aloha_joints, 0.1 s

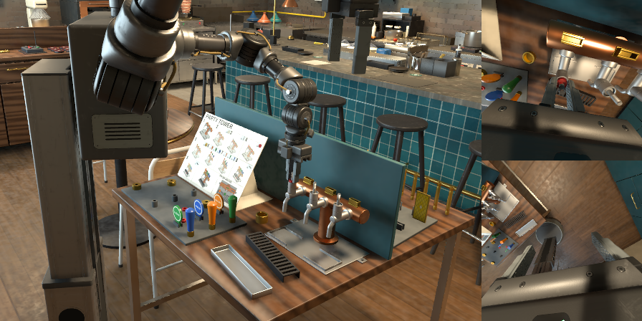R joints -21 147 45 103 -83 51 140, 436 -340 690, 0 0 -100, 0 -100 0, 110. L joints 85 32 -114 90 -63 -4 -4, 529 271 210, 0 0 -100, 47 -88 0, 19. Torso joints 938. Base. Camera 140 -1113 817, 14 92 -36, 99 -15 2
[1.489, 0.559, -1.995, 1.571, -1.104, -0.066, -0.069, 0.18, -0.371, 2.557, 0.783, 1.801, -1.452, 0.896, 2.440, 1.00, 0.938, 0.000, 0.000, 0.000]

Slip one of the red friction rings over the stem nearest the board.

[1.489, 0.559, -1.995, 1.569, -1.103, -0.065, -0.070, 0.31, -0.371, 2.557, 0.783, 1.801, -1.452, 0.896, 2.440, 1.00, 0.938, 0.000, 0.000, -0.001]
